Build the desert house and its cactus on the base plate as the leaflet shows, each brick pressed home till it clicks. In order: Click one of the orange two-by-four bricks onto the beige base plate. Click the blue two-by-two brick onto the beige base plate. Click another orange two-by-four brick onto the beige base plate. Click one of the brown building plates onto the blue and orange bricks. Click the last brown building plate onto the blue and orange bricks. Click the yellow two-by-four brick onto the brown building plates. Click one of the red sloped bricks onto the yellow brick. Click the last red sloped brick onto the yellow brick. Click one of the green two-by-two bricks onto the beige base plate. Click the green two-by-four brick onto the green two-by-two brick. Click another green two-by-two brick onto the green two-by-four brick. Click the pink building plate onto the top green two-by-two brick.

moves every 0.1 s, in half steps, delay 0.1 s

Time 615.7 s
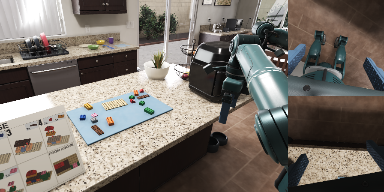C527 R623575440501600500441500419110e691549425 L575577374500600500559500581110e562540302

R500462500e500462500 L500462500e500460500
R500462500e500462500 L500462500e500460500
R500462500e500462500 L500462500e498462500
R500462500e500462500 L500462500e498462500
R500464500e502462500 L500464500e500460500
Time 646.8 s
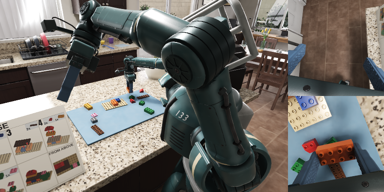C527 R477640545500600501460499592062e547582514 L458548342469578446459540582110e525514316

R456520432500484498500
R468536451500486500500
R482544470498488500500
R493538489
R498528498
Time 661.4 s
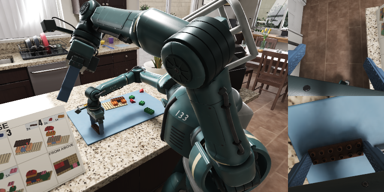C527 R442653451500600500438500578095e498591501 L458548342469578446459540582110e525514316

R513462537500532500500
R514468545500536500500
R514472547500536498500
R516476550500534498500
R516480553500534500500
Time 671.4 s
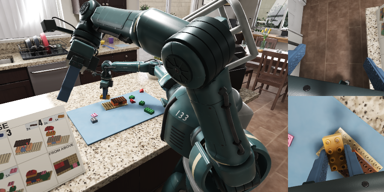C527 R443640518486599500499499600030e526584513 L458548342469578446459540582110e525514316

R555496515498466500500
R555498515500466500500
R555502517500466500500
R555506515500468500500e548496504
R553510514500468500500e544500502
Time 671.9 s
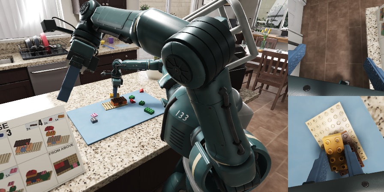C527 R458640522487599496467500594030e540582515 L458548342469578446459540582110e525515316

R547514512500468500500
R533518509500474500500
R518520505500484498500
R508514503500492498500
R502504502500496500500
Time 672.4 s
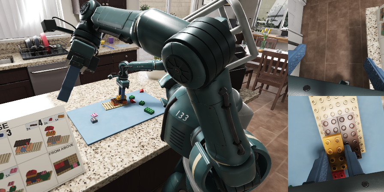C527 R466644524488599493449500586030e546582514 L458548342469578446459540582110e525515316

hold
R500500500
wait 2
R502502500
R502506502
R502508502
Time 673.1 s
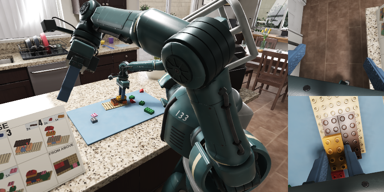C527 R466645525488599493448500585030e546582514 L458548342469578446459540582110e525515316

R500506500
R500506498
R500506500
R500510500
R500518500
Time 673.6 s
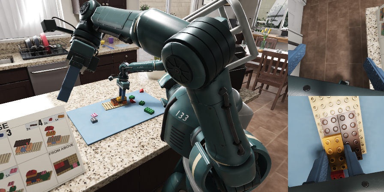C527 R466646525488599493448500585030e546581514 L458548341469578446459540582110e525515316

R500524500
R500530500498500498500
hold
hold
R500526500
hold
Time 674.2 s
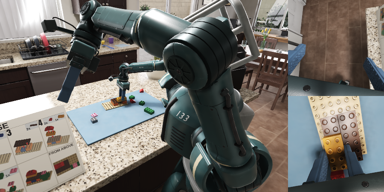C527 R466647525488599493448500585030e546581514 L459548341469578446459540582110e525515316

hold
R500514500
R500504500500500498510
R500502500
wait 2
R500496500
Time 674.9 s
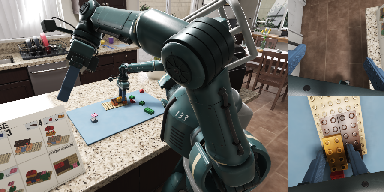C527 R466647525489599493448500585040e546581514 L458548342469578446459540582110e525515316

R500484500
R504468502
R518452505502500496500
R533448513505500492500
R554476521505500490500e534500497
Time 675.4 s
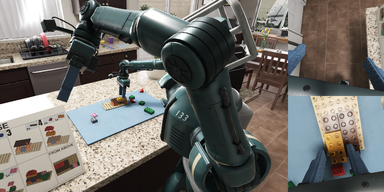C527 R468640525490599494448500585040e548581514 L458548342469578446459540582110e525515316

R570512526505500490507
R558534523505500490500
R539542515505500492500
R519538508504500494500
R510528503
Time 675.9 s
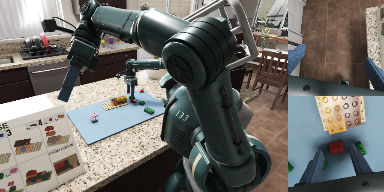C527 R482643531498600499448500585047e556579513 L458548342469578446459540582110e525515316

R502516500502500498500
hold
hold
R500500500
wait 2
R500510500
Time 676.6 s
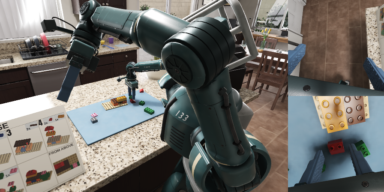C527 R484647531500600500448500586047e556579513 L458548342469578446459540582110e525515316

R500520498500498500500
R500526500
R500528500
R500524500
R500518500
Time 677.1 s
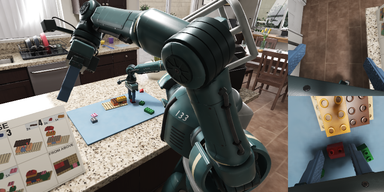C527 R484653531500600500447500585047e555579513 L458548342469578446459540582110e525515316

R500510500
R500506500
hold
hold
R500500500500500500460
